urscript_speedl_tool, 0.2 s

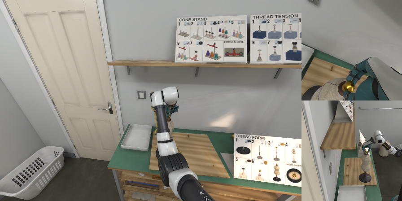R 119 389 558, -2 100 0, 38 1 93, 19, tips 15 29 124, 23 63 125, 6 63 125, -10 40 63, -21 39 57. Base. Camera 789, 0 44 90, 100 0 0

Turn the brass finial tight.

speedl(in_tool([-0.002, -0.001, 0.000, 0.02, 0.02, 2.06]), a=5)
rq_move(246)
set_thumb([0.001, 0.008, -0.001])
set_index([0.003, -0.009, 0.000])
set_middle([0.001, -0.016, -0.003])
set_ring([0.000, 0.000, -0.007])
set_little([0.004, 0.005, -0.007])
set_base([0.000, 0.000, 0.00])
